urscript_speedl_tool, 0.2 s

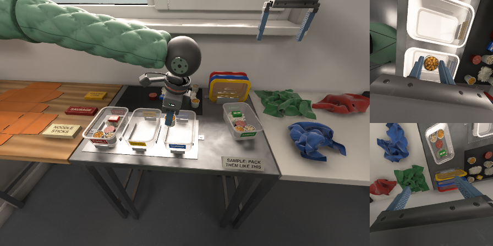R 296 130 543, 0 100 0, -100 0 8, 110. L -51 334 394, -22 97 12, 12 -9 99, 37. Head 5 42. Camera 1268, 0 68 74, 100 0 0

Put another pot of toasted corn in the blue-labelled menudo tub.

speedl(in_tool([0.000, -0.002, 0.001, 0.00, 0.00, 0.00]), a=5) # right
rq_move(0) # right
speedl(in_tool([-0.050, -0.076, 0.065, 0.02, 0.01, -0.02]), a=5) # left
rq_move(172) # left
set_head([0.00, 0.00])
